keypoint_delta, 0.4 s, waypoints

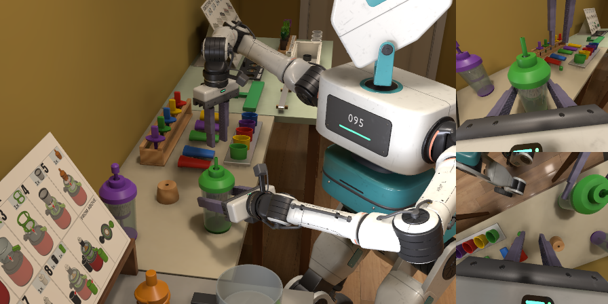R -36 739 1401, 0 100 0, -69 -1 -73, 38. L -37 809 1225, -58 34 74, 78 0 62, 78. Base. Camera 1663, 0 49 87, 100 1 0

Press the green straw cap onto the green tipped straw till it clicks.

R499582570500500501500500501 L500500500495500497504500504 B500500500
